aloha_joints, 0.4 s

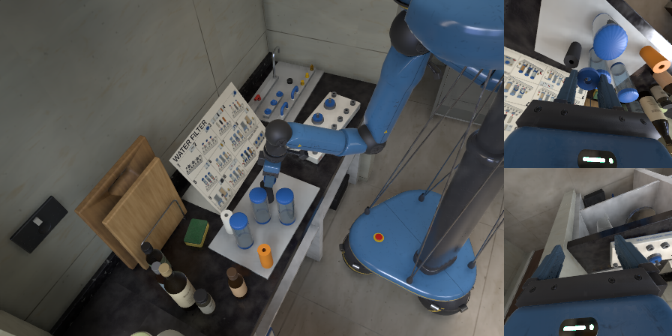R joints -26 -17 126 0 -92 0, 355 -82 912, 27 13 -95, -43 90 0, 94. L joints 78 5 117 5 -112 -22, 181 603 979, 12 17 -98, -80 60 1, 39. Torso joints 750. Base. Camera -513 856 1988, 59 -17 -79, -44 -89 -13
[1.360, 0.094, 2.048, 0.086, -1.953, -0.391, 0.41, -0.455, -0.304, 2.206, -0.003, -1.599, 0.004, 1.00, 0.750, 0.000, 0.000, 0.000]

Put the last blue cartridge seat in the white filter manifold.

[1.089, 0.023, 2.163, 0.054, -1.959, -0.180, 0.00, -0.454, -0.304, 2.206, -0.002, -1.599, 0.004, 1.00, 0.751, 0.000, 0.000, 0.000]
